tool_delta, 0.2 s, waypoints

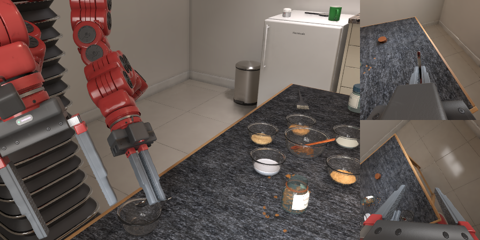R -132 289 357, 38 90 -21, -90 30 -30, 80. L -47 401 534, 40 67 -62, -81 -6 -59, 6. Camera 1296, 0 42 91, 100 1 0

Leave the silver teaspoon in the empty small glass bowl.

R500500500 L488499511500497500498
